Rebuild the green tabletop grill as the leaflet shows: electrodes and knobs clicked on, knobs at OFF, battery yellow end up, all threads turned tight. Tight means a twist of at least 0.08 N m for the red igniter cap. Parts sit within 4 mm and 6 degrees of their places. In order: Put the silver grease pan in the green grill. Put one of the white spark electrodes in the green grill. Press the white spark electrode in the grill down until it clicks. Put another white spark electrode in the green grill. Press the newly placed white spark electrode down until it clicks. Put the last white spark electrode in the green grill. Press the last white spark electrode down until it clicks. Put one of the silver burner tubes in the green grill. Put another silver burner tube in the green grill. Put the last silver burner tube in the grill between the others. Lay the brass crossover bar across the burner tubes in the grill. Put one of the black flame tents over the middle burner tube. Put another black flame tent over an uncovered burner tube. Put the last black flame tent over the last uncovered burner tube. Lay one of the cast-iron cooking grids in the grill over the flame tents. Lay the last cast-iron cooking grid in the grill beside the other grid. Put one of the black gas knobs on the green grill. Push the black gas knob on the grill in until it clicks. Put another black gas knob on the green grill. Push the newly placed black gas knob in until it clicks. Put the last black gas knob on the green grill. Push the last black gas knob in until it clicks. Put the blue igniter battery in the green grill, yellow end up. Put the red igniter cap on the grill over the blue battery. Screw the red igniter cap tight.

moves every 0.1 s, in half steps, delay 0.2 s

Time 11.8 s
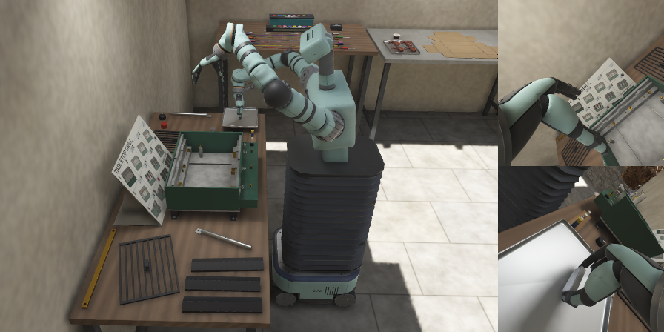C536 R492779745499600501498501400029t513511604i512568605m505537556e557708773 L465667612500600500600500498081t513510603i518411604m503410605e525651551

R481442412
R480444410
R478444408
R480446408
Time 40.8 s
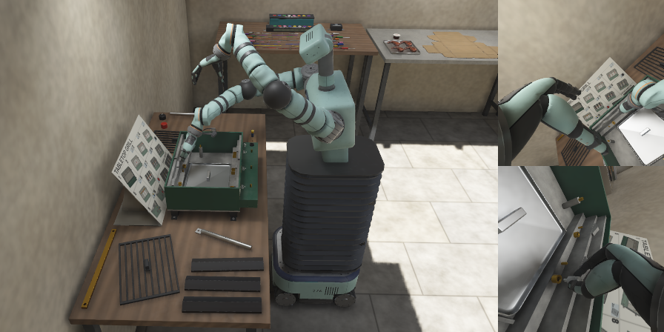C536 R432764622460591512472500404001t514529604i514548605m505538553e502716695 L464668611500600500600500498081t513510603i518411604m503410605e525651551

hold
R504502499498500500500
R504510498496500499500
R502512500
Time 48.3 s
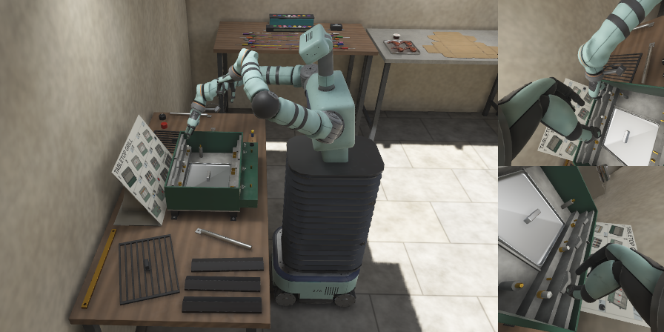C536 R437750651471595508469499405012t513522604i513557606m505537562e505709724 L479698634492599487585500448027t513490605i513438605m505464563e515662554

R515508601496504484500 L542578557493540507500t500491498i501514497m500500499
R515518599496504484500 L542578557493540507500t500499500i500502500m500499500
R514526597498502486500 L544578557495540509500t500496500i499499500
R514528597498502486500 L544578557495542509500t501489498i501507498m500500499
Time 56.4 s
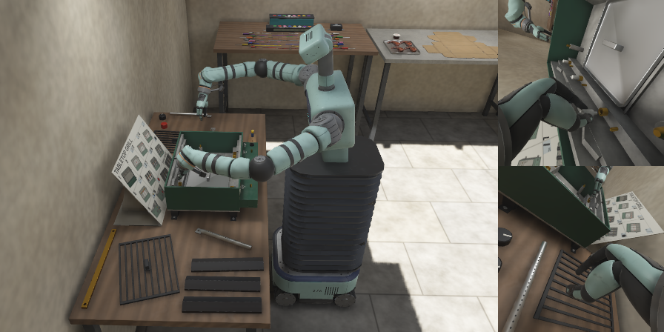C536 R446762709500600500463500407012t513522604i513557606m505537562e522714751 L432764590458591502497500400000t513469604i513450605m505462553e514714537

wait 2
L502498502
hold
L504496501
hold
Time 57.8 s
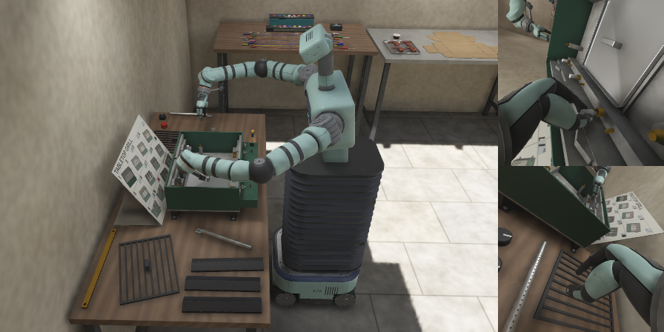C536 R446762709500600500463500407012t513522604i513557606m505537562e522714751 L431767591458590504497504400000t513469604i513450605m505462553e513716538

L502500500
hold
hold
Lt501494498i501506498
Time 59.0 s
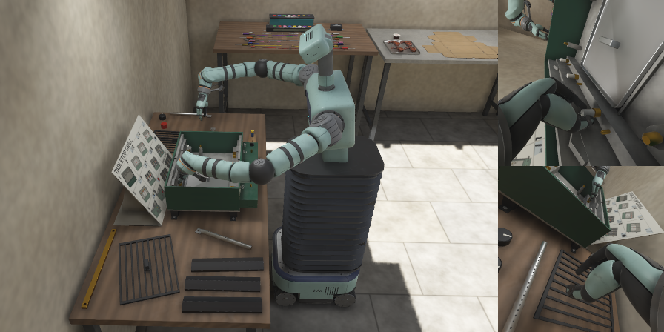C536 R446762709500600500463500407012t513522604i513557606m505537562e522714751 L431768591458590504498504400006t513473604i513446605m505462553e514717538

L506470499500484500500i499499500m500502506
L507478493498460500500t500502500
L509488491498436500500m500501503e510438481
L511494493500432502500m500500502e501426494
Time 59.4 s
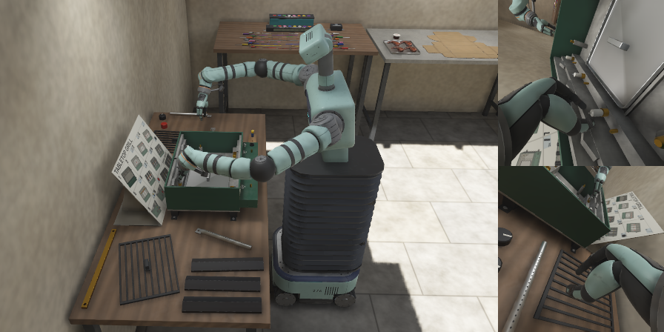C536 R446762709500600500463500407012t513522604i513557606m505537562e522714751 L432763590458591499508503400010t513477604i513444605m506464558e514713536

L511496495502446502500m500500502
L508498497502464500500
L504498498502482500500m500499501
hold
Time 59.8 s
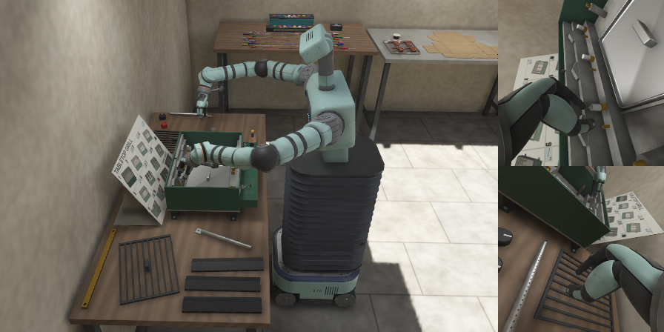C536 R446762709500600500463500407012t513522604i513557606m505537562e522714751 L434763588461590481550503413011t512478604i513444605m506465561e516700533

Lm500499501
hold
L504498499
L504502499
L506504501
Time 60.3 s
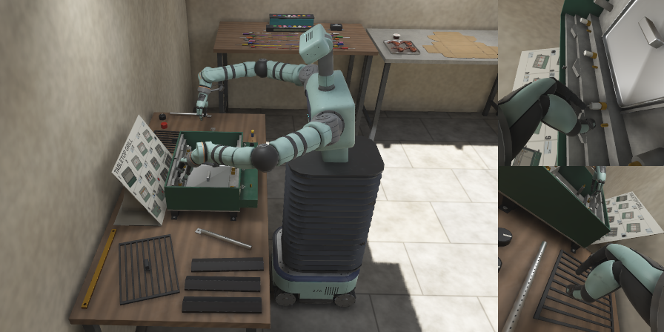C536 R446762709500600500463500407012t513522604i513557606m505537562e522714751 L434763588462590480554504416012t512478604i513444605m506464562e516699533

L504506501
L502510500
L502516498i500499500
L499522496
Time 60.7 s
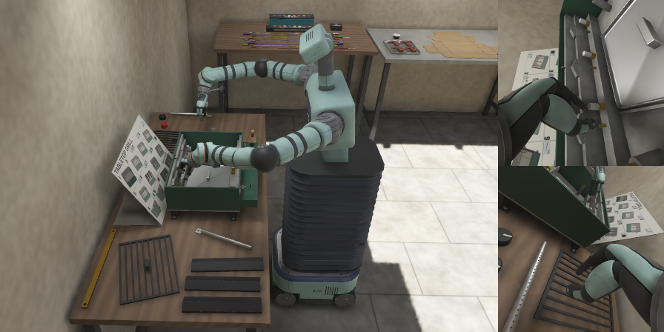C536 R446762709500600500463500407012t513522604i513557606m505537562e522714751 L434764588462590480554504416012t512478604i512444605m506464562e516700533

L499526496
L499528496i500499501
L499528494
L499528494
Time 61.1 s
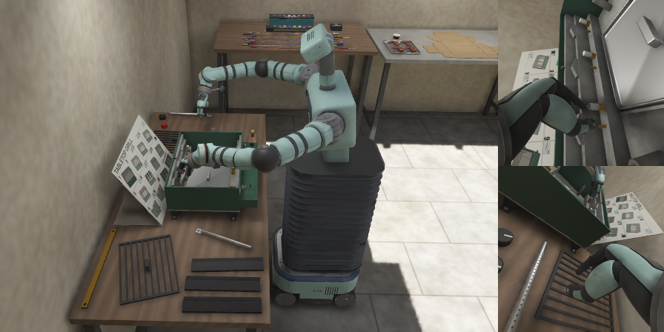C536 R446761709500600500463500407012t513522604i513557606m505537562e522714751 L434764588461590481554506416011t512478604i512444604m506463562e516701533

Li500498502
hold
Li500497502
Li501496502
L501526494
L501516496i501495502
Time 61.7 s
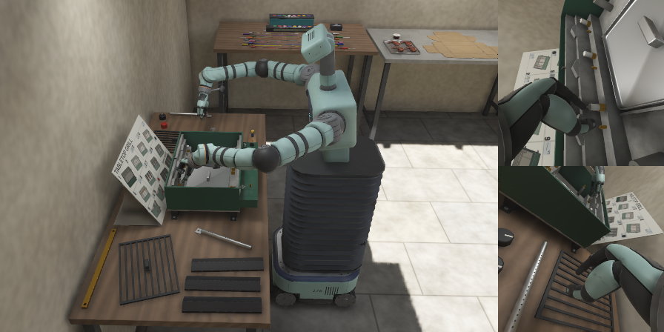C536 R446762709500600500463500407012t513522604i513557606m505537562e522714751 L434764588460590482554507416011t512478604i513445605m506463562e516701533

L503504496
L504494498
L502488500i501496501
hold
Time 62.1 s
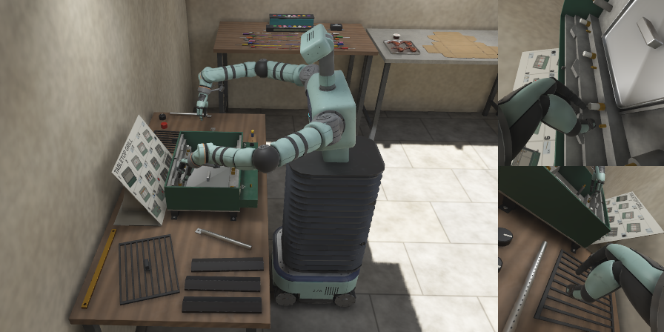C536 R446762709500600500463500407012t513522604i513557606m505537562e522714751 L434764588461590481554505416012t512478604i513444606m506463562e516701533

Li499501499
L506494499i499503499
Li499503499
hold
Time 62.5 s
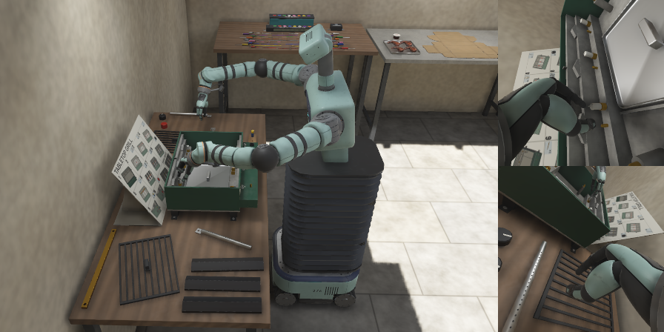C536 R446762709500600500463500407012t513522604i513557606m505537562e522714751 L434762588462590480554504416013t512478604i513441606m506463562e516699533

hold
L502500500
hold
L502498500
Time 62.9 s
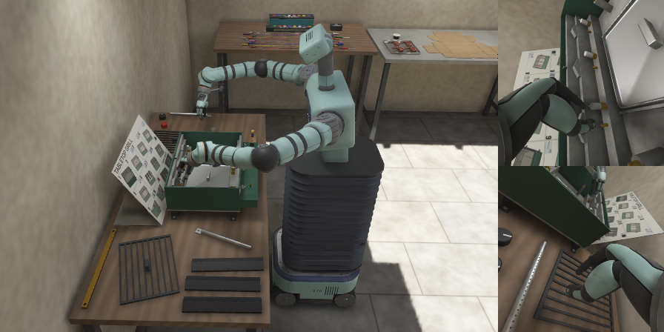C536 R446762709500600500463500407012t513522604i513557606m505537562e522714751 L434763588462590480554504416012t512478604i513443606m506463562e516699533

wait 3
Rt500498501i499503500m500499502
Rt500489502i500513501m499499513
Rt500478502i500524501m498514533
Rt500472499i503526499m497541540
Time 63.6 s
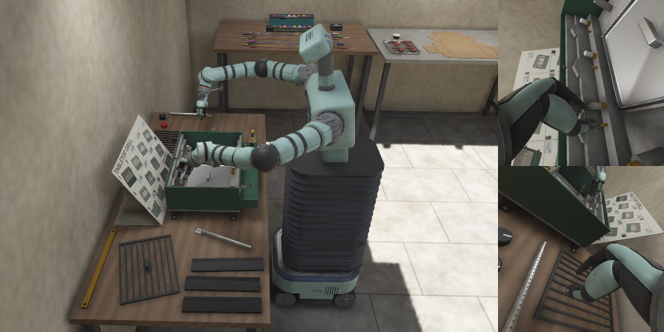C536 R446762709500600500463500407014t513521604i513558606m505536563e522714751 L434763588462590480554504416012t512478604i513443606m506463562e516699533

Rt500477497i503520497m498551529
Ri504510498m500540512
Rm501521501
hold
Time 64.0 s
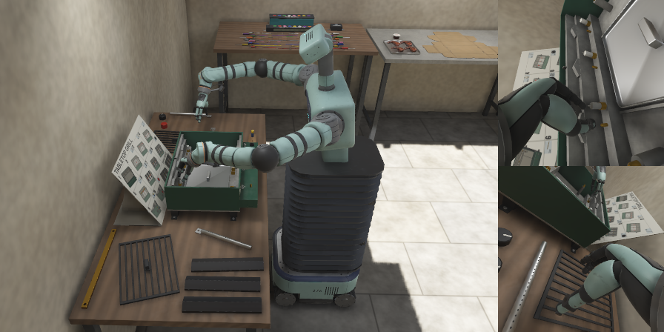C536 R446762709500600500463500407075t513493604i515586605m503576606e522714751 L434763588462590480554504416012t512478604i513443606m506463562e516699533

Ri501501500
hold
R504500499500504500500t500507501i500494501m500497500 L502492500
R508508497500516500500t500513501i500488501m500492500 L504476499
R514518496500532500500t500515501i500488501m500489500 L506458497
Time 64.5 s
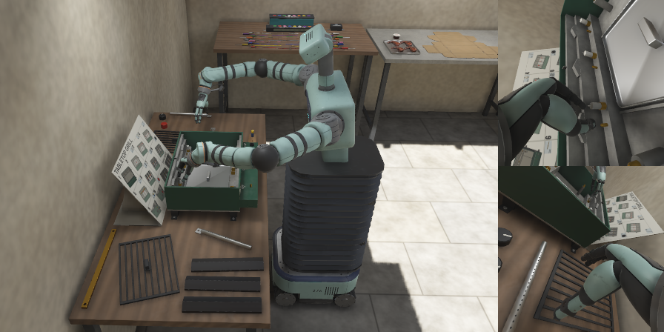C536 R446762709500600500463500407081t513490603i518589604m504589606e522714751 L434763588462590480554504416012t512478604i513443606m506463562e516699533

R518528496500548500500t500512500i500489500m500489500 L514454484501500496500
R521536493500558500500t500512500i500489500m500489500 L526456466505500491500
R523538491500562500500t500513500i500489500m500488500 L539460443506500487500
R523538491500564500500t500509500i500489500m500488500 L549462425508500483500
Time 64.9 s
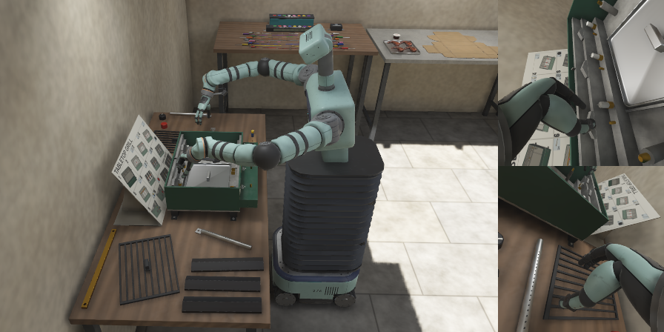C536 R448766709500600501443501418060t513504605i518576606m504579606e527714756 L435756586463591480554504416012t512478604i513443606m506463562e518696531

R523538491500564500500i500495500m500488500 L554468416510500481500
R521538491500562500500t500503500i500494500m500494500 L556476414512500480500
R519536492500560500500t500503500m500495500 L556490414512502480500
R515532494500554502500t500503500 L554506416509502479500
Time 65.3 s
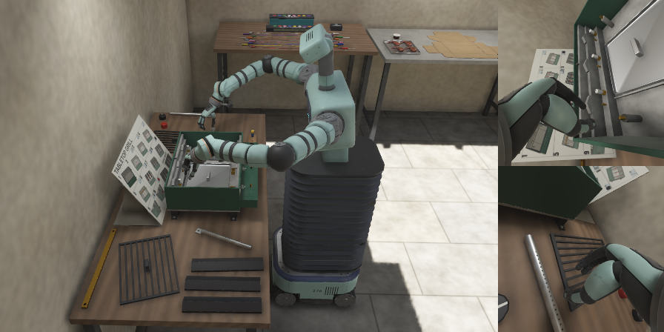C536 R452775707501600500412501453036t513515605i517563606m504565606e531712759 L445748571474595486554502416012t512478604i513443606m506463562e529691522

R512524496500542502500i500497499m500497499 L552524419509500479500e538502481
R508514499500528502500t500507499i500494499m500496499 L549538423510500481500e530506484
R506506499500514500500t500501500i501500500m500499500 L546546432508500485500e521514487
Ri500501500 L539548441506500487500e515514492
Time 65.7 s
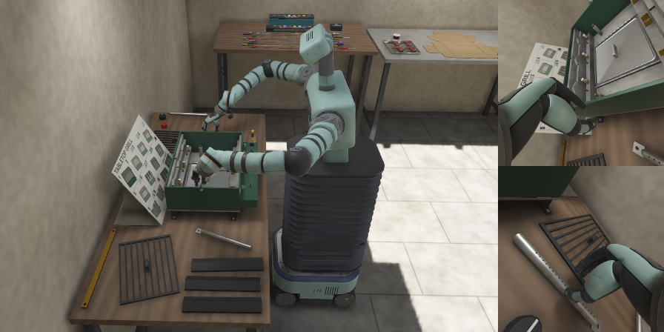C536 R456783705500600500400500491029t513518605i517559605m504560605e531718758 L457750554488599494554501416012t512478604i513443606m506463562e541691515

L531540456505500489500e503514496
Ri500501500m500501500 L520526471503500492500e500512498
L510510487e500506500
Le496506501
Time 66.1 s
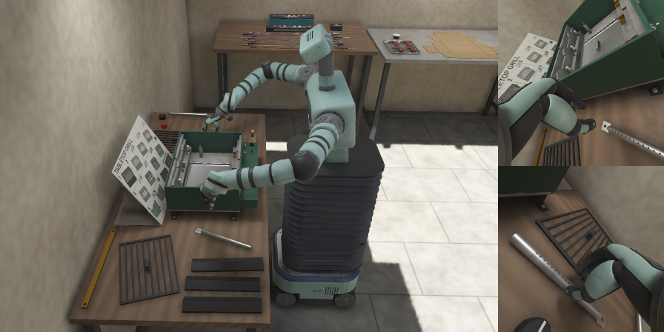C536 R456784705500600500400500497026t513520604i518558605m504558605e530719757 L465760541498600500554501416012t512478604i513443606m506463562e545693512

L502498502
hold
hold
hold
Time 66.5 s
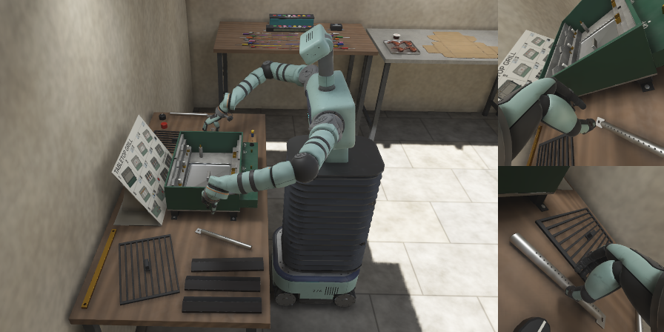C536 R456784705501600500400501497027t513520605i518559605m504559605e530719757 L466762539500600500554500416012t512478604i513443606m506463562e545694512

R502498502 L502494504
R502498504
hold
R502498502
hold
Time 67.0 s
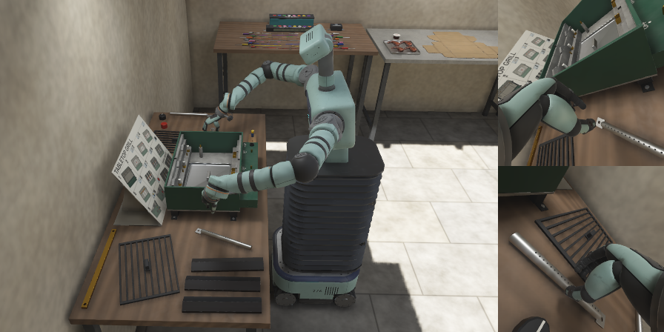C536 R456784705500600500400500497027t513520605i518559605m504559605e530719758 L466762539500600500554500416012t512478604i513443606m506463562e545694512

hold
R502506500
R502522500
R502530500
R502532500
R502522500
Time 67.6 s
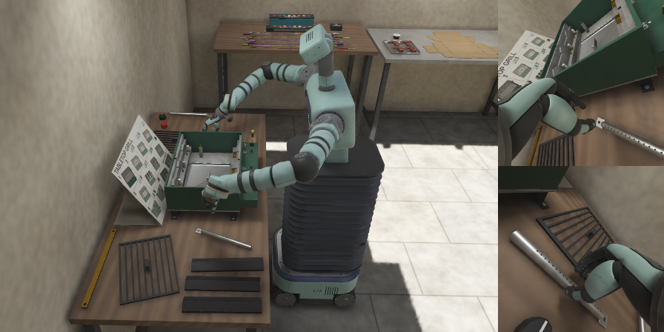C536 R456786705501600500400501497027t513520605i518559605m504559605e530721757 L466762539500600500554500416012t512478604i513443606m506463562e545694512

R504508499500500502500
hold
R502498502
Rt500501500m500499500
